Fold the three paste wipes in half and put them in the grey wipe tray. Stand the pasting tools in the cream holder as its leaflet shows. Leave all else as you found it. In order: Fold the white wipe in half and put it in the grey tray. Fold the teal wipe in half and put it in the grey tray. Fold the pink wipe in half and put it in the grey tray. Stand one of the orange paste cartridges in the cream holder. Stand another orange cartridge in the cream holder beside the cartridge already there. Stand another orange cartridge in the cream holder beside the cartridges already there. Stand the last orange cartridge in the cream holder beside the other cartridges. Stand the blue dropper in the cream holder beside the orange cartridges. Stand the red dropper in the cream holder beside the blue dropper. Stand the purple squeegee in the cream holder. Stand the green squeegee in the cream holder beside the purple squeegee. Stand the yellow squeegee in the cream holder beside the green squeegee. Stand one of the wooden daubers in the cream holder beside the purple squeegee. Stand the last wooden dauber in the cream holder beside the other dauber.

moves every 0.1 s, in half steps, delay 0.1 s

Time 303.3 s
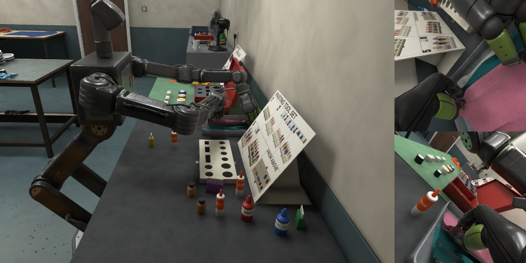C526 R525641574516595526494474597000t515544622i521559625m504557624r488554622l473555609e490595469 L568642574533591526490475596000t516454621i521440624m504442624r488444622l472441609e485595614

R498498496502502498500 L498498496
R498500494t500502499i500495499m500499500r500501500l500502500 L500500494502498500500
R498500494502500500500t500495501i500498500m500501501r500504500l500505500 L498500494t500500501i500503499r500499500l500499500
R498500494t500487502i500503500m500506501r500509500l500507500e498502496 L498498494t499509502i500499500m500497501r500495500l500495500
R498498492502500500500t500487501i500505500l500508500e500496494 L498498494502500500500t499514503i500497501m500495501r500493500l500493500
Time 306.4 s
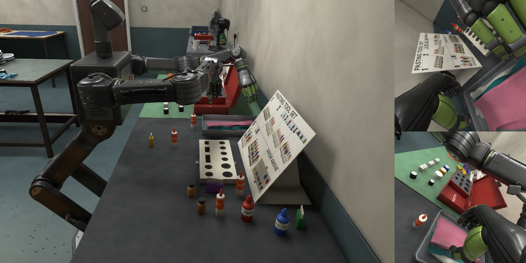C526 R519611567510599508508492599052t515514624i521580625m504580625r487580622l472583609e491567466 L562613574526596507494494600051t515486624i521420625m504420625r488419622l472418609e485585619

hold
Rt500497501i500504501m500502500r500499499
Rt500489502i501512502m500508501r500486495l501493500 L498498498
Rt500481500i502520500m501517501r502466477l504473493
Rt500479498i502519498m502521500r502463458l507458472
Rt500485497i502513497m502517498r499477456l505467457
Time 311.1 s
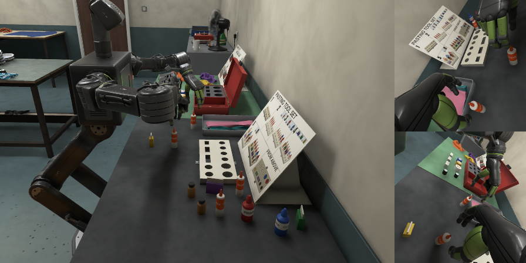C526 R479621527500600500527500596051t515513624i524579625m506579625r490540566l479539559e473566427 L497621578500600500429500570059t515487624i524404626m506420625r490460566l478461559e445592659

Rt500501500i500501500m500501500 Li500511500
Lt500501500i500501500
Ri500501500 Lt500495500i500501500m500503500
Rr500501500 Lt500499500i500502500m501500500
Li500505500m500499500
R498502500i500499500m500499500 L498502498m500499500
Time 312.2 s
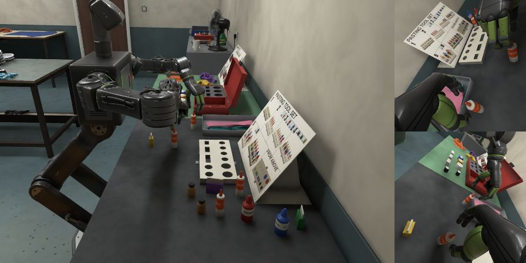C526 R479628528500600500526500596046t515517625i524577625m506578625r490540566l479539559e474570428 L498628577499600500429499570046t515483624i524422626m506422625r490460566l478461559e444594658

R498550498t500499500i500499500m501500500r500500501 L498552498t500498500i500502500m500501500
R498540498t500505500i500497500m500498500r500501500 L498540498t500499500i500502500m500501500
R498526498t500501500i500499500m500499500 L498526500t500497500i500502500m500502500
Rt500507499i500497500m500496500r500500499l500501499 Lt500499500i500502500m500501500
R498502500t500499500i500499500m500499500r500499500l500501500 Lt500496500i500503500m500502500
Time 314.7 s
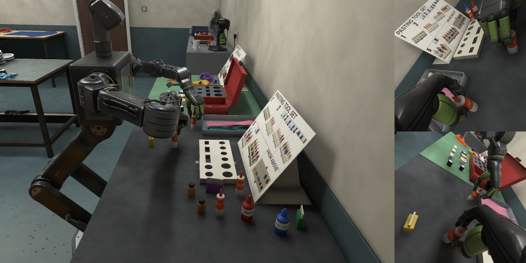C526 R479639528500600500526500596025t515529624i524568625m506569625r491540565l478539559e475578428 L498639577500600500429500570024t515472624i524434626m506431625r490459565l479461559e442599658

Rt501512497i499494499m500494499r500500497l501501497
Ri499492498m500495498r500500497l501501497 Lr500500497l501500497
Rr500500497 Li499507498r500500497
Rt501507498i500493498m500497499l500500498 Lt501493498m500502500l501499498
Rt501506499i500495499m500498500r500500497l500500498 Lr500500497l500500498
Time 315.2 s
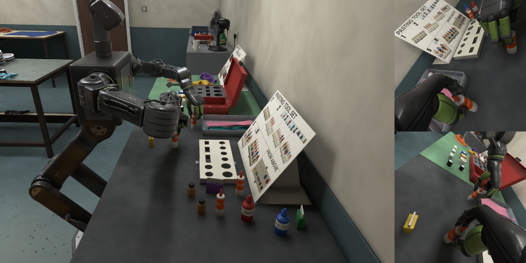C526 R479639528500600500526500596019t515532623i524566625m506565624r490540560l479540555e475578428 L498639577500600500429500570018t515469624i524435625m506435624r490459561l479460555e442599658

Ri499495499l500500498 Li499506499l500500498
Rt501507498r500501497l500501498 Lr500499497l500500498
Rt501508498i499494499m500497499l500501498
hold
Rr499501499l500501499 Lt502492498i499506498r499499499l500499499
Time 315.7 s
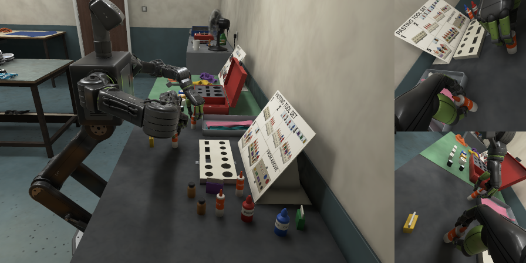C526 R479639528500600500526500596019t515532624i524566625m506565625r491541557l478541552e475578428 L498639577500600500429500570019t515469624i524436626m506435625r490459557l479460552e442599658

hold
hold
R498480498t502508498r500502499 L498480498m500502499r500499499l500499499
R498460498e500466500 L496460498e506496500
R498444500 L496444498e510476504
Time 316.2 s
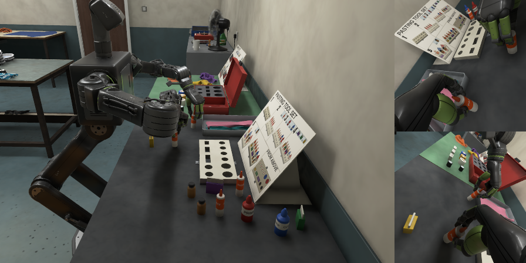C526 R479636528500600500526500596019t515532624i524566625m506565625r490543556l478542551e475578428 L498637577500600500429500570019t515469624i524436625m506435624r490458556l478459551e442598658

R502438500500502500500 L500438500500498500500
R518436496500510500500t502511497i499493498m500497499 L510434500500490500500t501490497
R536438492500520500500t502512497m500496499 L518436496500484500500t501489497i499507498m500503499
R552446487500530500500t502513496i499492498 L528444494500478500500t502488497i499508498m500504499
R560456483500534500500m500495499 L534454494500474500500
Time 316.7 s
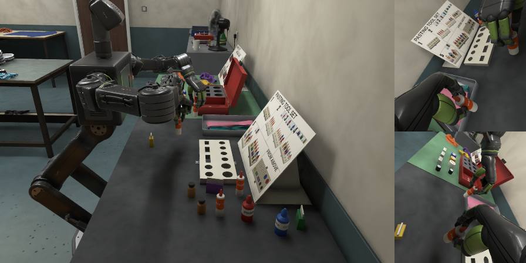C526 R484620527500600500536500593018t515532624i524566625m506564625r490543556l478542551e473567427 L501621576500600500423500564018t515469624i524436625m506435624r490457556l478459551e447593657

R564466481498536500500 L538466494500470500500t502487497i499509498
R560476481498536500500 L540476494500470500500m500505498
R556482481500534500500 L540482492500470500500
R552488479500532498500e498490500 L538486492500472498500
R544492480500526498500e498488502 L532492494500476498500
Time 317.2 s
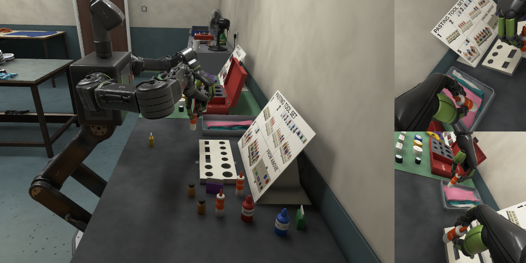C526 R501613522499600500564500576018t515533624i524566625m506564625r490543556l478542551e472563427 L512614575499600500409500541018t515468624i524436626m506436624r490457556l478459550e459592651

R532494486500520500500 L524494496500480500500
R516496492500512500500 L512496498502488500500
hold
R498498500 L498498498500500498500
hold
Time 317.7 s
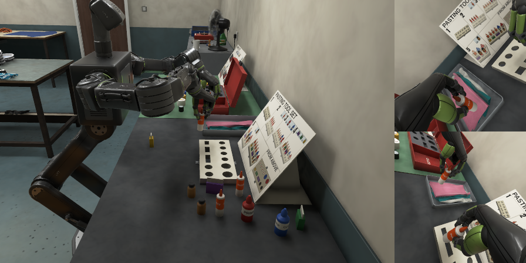C526 R507613520500600500574500568018t515533624i524566625m506564625r490543556l478542551e472562427 L516614574500600500404500529018t515468624i524436626m506436624r490457556l478459551e464592646

hold
Ri498491497
hold
L498498502
R498498500
hold
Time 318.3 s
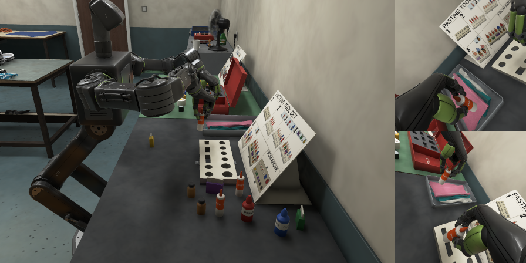C526 R507613520500600500574500568018t515532624i524566625m506564625r490543556l478542551e472562427 L516614574500600500404500530018t515468624i524436626m506436624r490457556l478459550e463592647

hold
B500499500
B500493500
B499481500
B498467501
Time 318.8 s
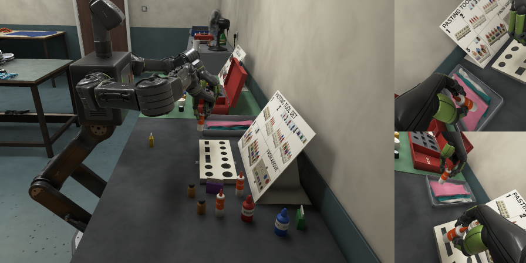C526 R507613518500600499573501568018t515532624i524566625m506564625r490543556l478542551e472562424 L516614572500600499404500530018t515468624i524436626m506436624r490457556l478459550e463592643

B497455501
B497447501
Lt503487496i498509497m500504499 B497442501
B497441501
B497444501
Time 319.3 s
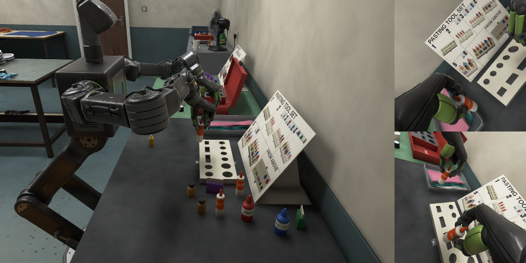C526 R506613491500600500573500568018t515532624i524566625m506564625r490543556l478542551e471562402 L515614546500600500404500529018t515469624i524436626m506436624r490457556l478459550e462592621

B497451501
B498460500
B498471500
B499485500
hold
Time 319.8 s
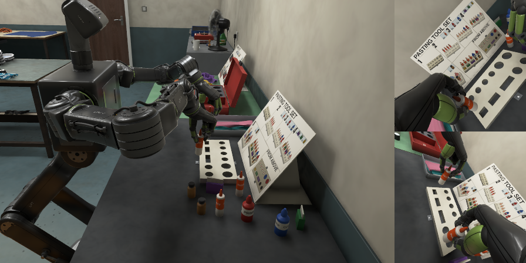C526 R505613469500600501573500568018t515532624i524566625m506564625r490543556l478542551e471562377 L514614523500600501404500529018t516468624i524436626m506436625r490457556l478459550e460592597

hold
hold
hold
hold
hold
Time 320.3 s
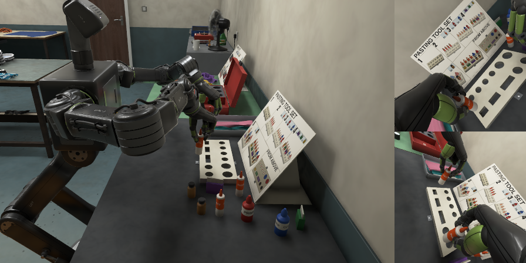C526 R505613470500600500573500568018t515532624i524566625m506564625r490543556l478542551e470562377 L514614524500600500404500529018t516468624i524436626m506436625r490457556l478459551e460593597

hold
hold
L500498502
L514502502500498498500
L528506502500496496500
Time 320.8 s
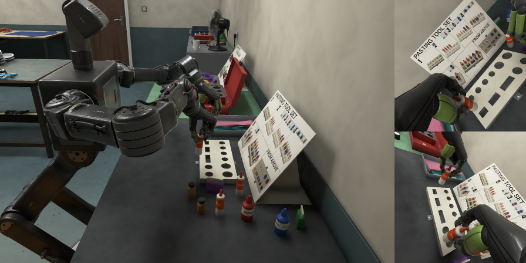C526 R505613470500600500573500568018t515532624i524566625m506564625r490543556l478542551e470562377 L515614525501600500404501529018t516468624i524436626m506436625r490457556l478459550e461593596

L542514504500496496500
L548522506500494496500
L542530506
L534534504498498496500
L526540502
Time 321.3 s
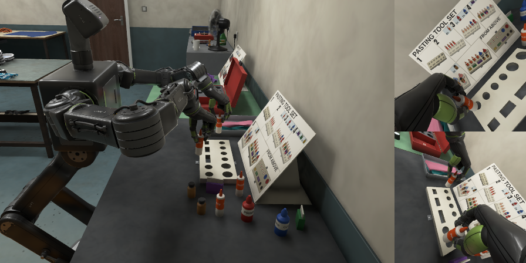C526 R505613470500600500573500568018t515532624i524566625m506564625r490543556l478542551e471562377 L527621526503600499403503525018t516468624i524436626m506436625r490457556l478459550e462596594

L518548502
L510542500
L504530500
L500514500
hold
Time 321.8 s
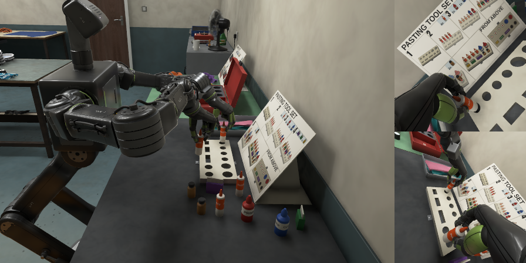C526 R505613470500600500573500568018t515532624i524566625m506564625r490543556l478542551e470562377 L530631526504600499403504525018t516468624i524436626m506436625r490457556l478459550e461601593

hold
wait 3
L496498496
L494498496
L494502496t501487496
L496504498
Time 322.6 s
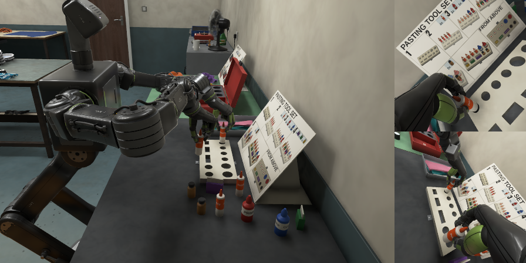C526 R505613470500600500573500568018t515532624i524566625m506564625r490543556l478542551e470562377 L529631526504600499403504525018t516468624i524436626m506436625r490457556l478459550e461601593

L498504500
L498502500
L498502500
L498502500
L498504500
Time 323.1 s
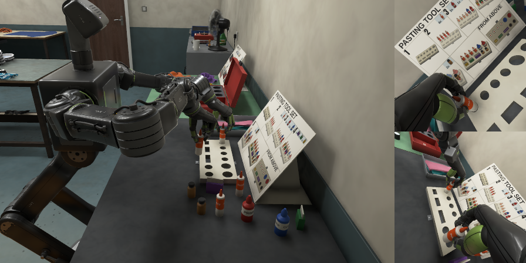C526 R505613470500600500573500568018t515532624i524566625m506564625r490543556l478542551e470562377 L529633526504600499403504525018t515468624i524436626m506436625r490457556l478459550e460602593

L498506500
L498508500
L498506500
L498506500
L498506498
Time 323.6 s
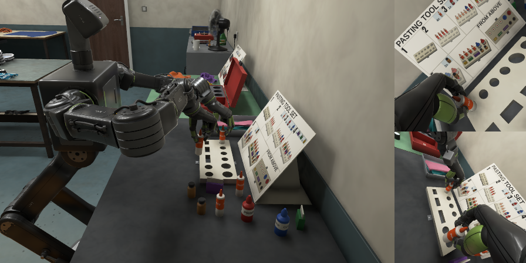C526 R505613470500600500573500568018t515532624i524566625m506564625r490543556l478542551e470562377 L529635526504600499403504525018t515468624i524436626m506436625r490457556l478459550e460603593

L498506498
L498506498
Ri499491498m500495497 L498504500
L498502500
hold
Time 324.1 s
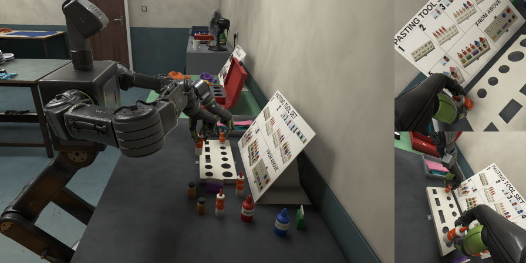C526 R505613470500600500573500568018t515532624i524566625m506564624r490543556l478542551e470562377 L529637526504600499403504525018t515468624i524436626m506436625r490457556l478459550e459604593

hold
Lt501494498i499505499m500502499
Lt501500500i500501500m500501500
Lt500502500i500498500m500498500
Lt500504500i500496500m500495500
Lt500504500i500495500m500495500
Lm500497500
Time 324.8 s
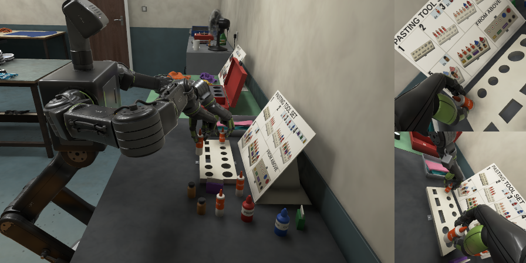C526 R505613470500600500573500568018t515532624i524566625m506564624r490543556l478542551e471562377 L529637526504600499403504525026t515473624i524432626m507432625r490457556l478459550e459604593

Lt500503500i500499500r500500503l501502502
Lr500501504l500502505
Lt500505500i499496500m500496501r500502507l500501504
Lt500505500r500501504l500501506
Lr500499503
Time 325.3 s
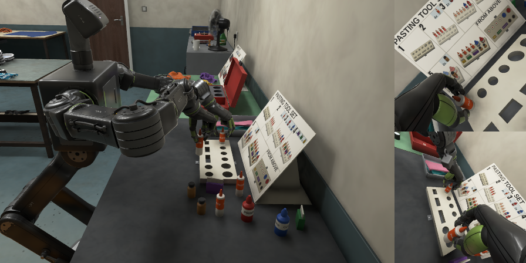C526 R505613470500600500573500568018t515532624i524566625m506564624r490543556l478542551e471562377 L529637526504600499403504525035t515478624i523427626m507428625r490459562l478461556e459604593

Lr500500502l501500504
Rm500496499 Lr500500502
hold
Lr500501501
Lr500501501
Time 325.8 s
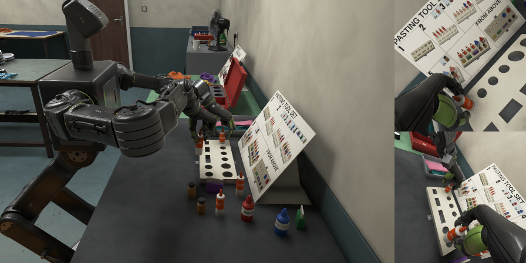C526 R505613470500600500573500568018t515532624i524566625m506564624r490543556l478542551e470562377 L529637526504600499403504525038t515480624i523426626m507427626r490459565l479461560e459604593

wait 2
L498480500m500499500
L498462500t500502500i500498500m500497500
L498444500500500502500
L496436502500502506500t500503500e516466500
L492436510500504506500
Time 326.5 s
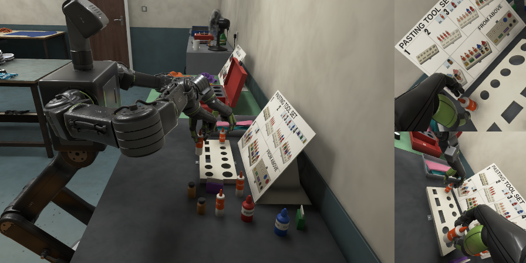C526 R505613470500600500573500568018t515532624i524566625m506564624r490543556l478542551e470562377 L529629526503600499403503525042t515481624i523425626m507424626r490460566l479461560e462599593

L486442522502508504500t500501500
L476454538500514502500
L469462552500518500500
L461472564500522500500
L455476568500524500500
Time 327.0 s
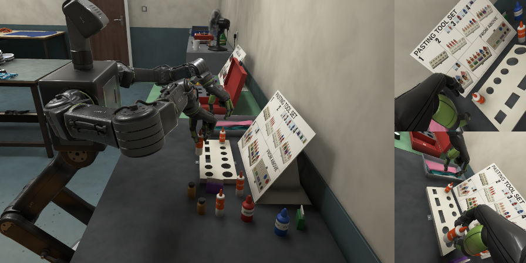C526 R505613470500600500573500568018t515532624i524566625m506564624r490543556l478542551e470562377 L524616535501600499407501536043t515483624i523424626m507424626r490460566l479461560e453592602

L455482566500522502500
L455488560500520502500
L453492554500518500500
L451492553500516500500
Rt503512496i497490497 L452494548502516500500
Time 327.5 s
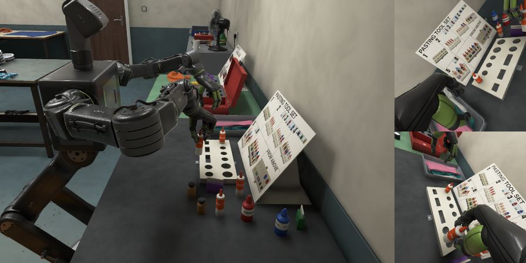C526 R505613470500600500573500568018t515532624i524566625m506564624r490543556l478542551e471562377 L512613552501600499415501553044t515483624i523424626m507424626r490460566l479461560e434586613

L456496542502514500500
L464496532502510502500
L472498522502506502500
L484498510500504500500
hold
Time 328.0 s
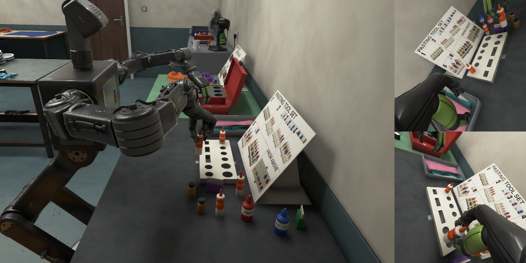C526 R505613470500600500573500568018t517532624i523566625m506563624r490543556l478542551e471562377 L502612562500600501421500562044t515483624i523424626m507424626r490460566l479461560e422580616

hold
L498498498
hold
Rt500513496i499491497m500497499
hold
hold
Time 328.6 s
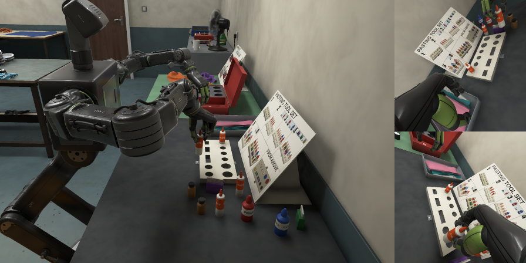C526 R505613470500600500573500568018t516532624i523566625m506563624r490543556l478542551e471562377 L502612562500600500421500562044t515483624i523424626m507424626r490460566l479461560e421580616

hold
R510498514500506498500
R522498534502514496500
R531500550502520496500
R537500558502522494500
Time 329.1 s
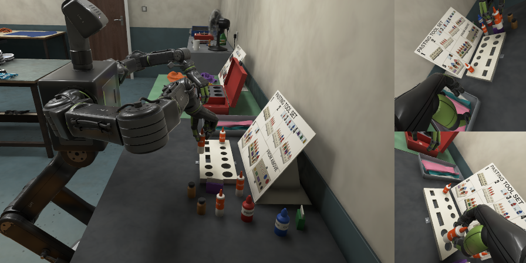C526 R508613475501600501577499563018t515532624i523566625m506564625r490543556l478542551e476561384 L502612562500600500421500562044t515483624i523424626m507424626r490460566l479461560e422580616

R541500564502522494500 L496496498
R541500566502522494500
R539502564502518494500
R537504562502514496500e527498574
R537504560502512496500e523500572
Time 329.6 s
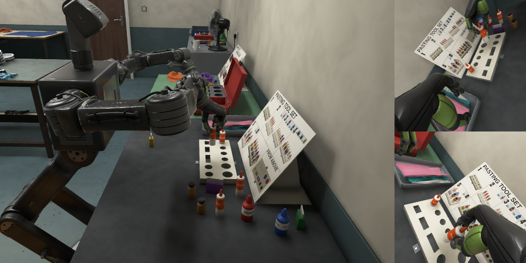C526 R518614491505600502587495549018t515532624i523566625m506564625r490543556l478542551e484561400 L502612562500600500421500562044t515483624i523424626m507424626r490460566l479461560e421580616

R535506560502508496500e519506568
R533516560e517514568
R531528558e515522566
R524538548e511524554
R518544534
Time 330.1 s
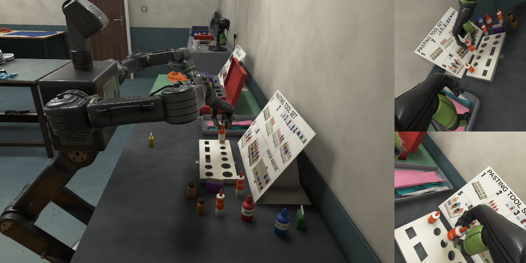C526 R528618508507600502590493543018t515532624i523566625m506564625r490543556l478542551e489563419 L502612562500600500421500562044t515483624i523424626m507424626r490460566l479461560e421580616

R510542518
R504534506
R500518500
hold
hold
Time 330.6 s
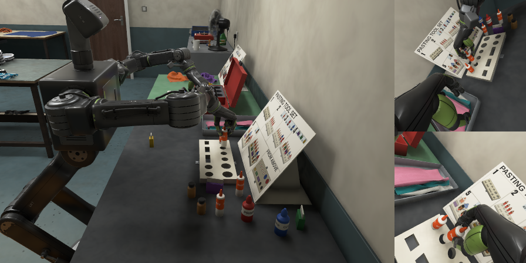C526 R531628513507600502590493544018t515532624i523566625m506564625r490543556l478542551e490569425 L502612562500600500421500562044t515483624i523424626m507424626r490460566l479461560e421580616

hold
R498498498
hold
R498498496
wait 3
R496498500
R494502502
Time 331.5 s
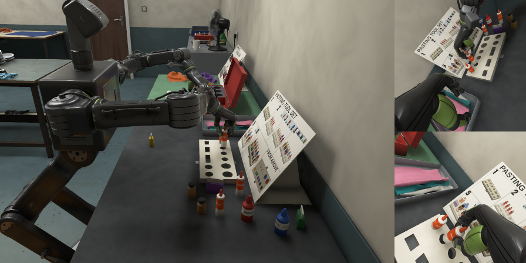C526 R531628513507600502590492544018t515532624i523566625m506564625r490543556l478542551e490570425 L502612562500600500421500562044t515483624i523424626m507424626r490460566l479461560e421580616

R492506502
R494506500
R498504498
R500504498
R498504498
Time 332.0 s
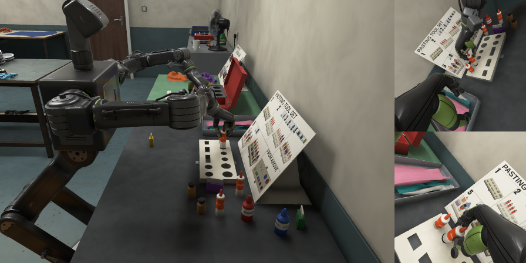C526 R530630514507600502590493544018t515532624i523566625m506564625r490543556l478542551e490571426 L502612562500600500421500562044t515483624i523424626m507424626r490460566l479461560e421580616

R498502498
R498502498
hold
R498502498
R498504498
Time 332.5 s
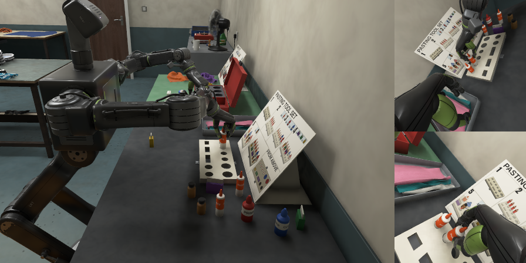C526 R530632514507600502590492544018t515532624i523566625m506564625r490543556l478542551e491572426 L502612562500600500421500562044t515483624i523424626m507424626r490460566l479461560e421580616

R498506498
R498506498
R498508498
R498508498
R498506498
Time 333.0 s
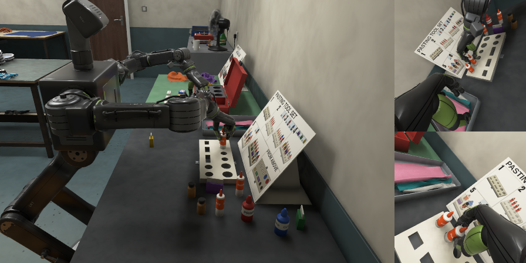C526 R530634514507600502590493544018t515532624i523566625m506564625r490543556l478542551e491573426 L502612562500600500421500562044t515483624i523424626m507424626r490460566l479461560e421580616

R498504498
R498506498t500513496i499491498m500497499
R498504498
hold
R498498498
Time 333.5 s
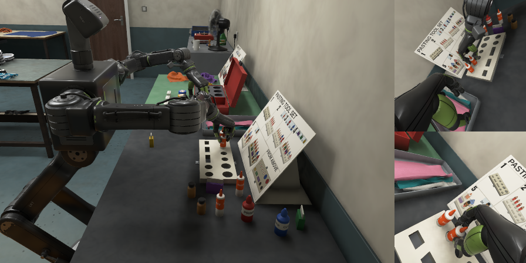C526 R530636514507600502590492544018t514532624i524566625m506564625r490543556l478542551e491574426 L502612562500600500421500562044t515483624i523424626m507424626r490460566l479461560e421580616

hold
hold
R498500498t502508498i499494498m500497499
Rt500502500i500499500m500499500
Rt500498500i500502500m500502500
Rt500497500i500504500m500504500
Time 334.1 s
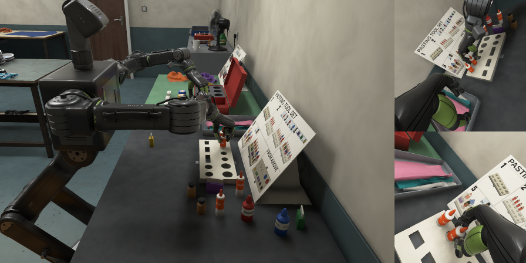C526 R530636514507600502590492544019t514531624i524566625m506564625r490543556l478542551e491575426 L502612562500600500421500562044t515483624i523424626m507424626r490460566l479461560e421580616

Rt500496500i500504500m500505500
R498498498t500497500m500503500
Rt501496500i500501500r500499502l500500502
Rr500498506l500499504
Rt501494500i500503500m500504500r500498504l501497504
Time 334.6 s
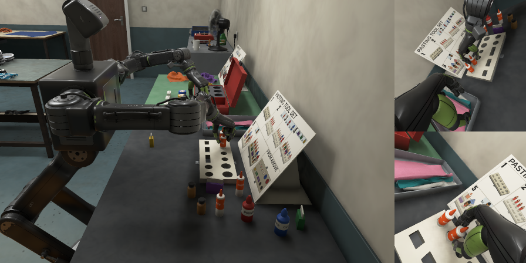C526 R530636514507600502590492544029t514526624i524570625m506569625r490542558l478541553e491575426 L502612562500600500421500562044t515483624i523424626m507424626r490460566l479461560e421580616

Rr500499506l501498505
Rr500499505l500500503
Rr500499505l500500503
Rt501499501r500500502
Rr500500501
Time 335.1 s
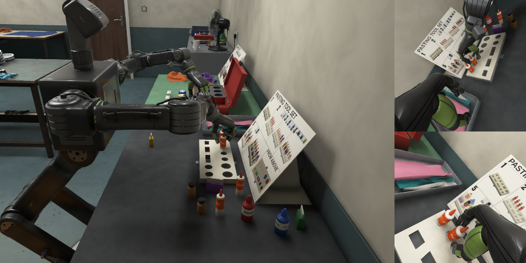C526 R530636514507600502590492544038t515521624i524573626m506573625r490540566l478539559e491575426 L502612562500600500421500562044t515483624i523424626m507424626r490460566l479461560e421580616

Rl501500501
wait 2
R498478498t500499500i500501500
R498458498t500497500i500503500m500503501e498470498
R500438494500502504500
R502430488498502510500m500502500
R504440476498504510500
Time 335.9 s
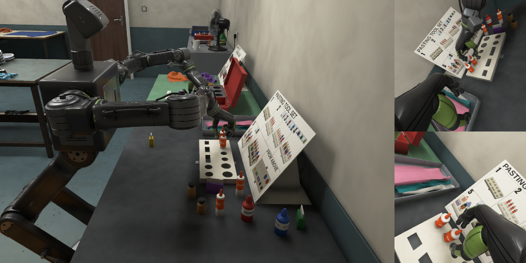C526 R530629514506600502590493543042t515518625i524575626m506575626r490540566l479539559e490570425 L502612562500600500421500562044t515483624i523424626m507424626r490460566l479461560e421581616

R506460462498504508500
R505476450498506504500
R507484438500506502500
R505488428502508500500e489490440
R505490420500508500500e485490434 L498498498
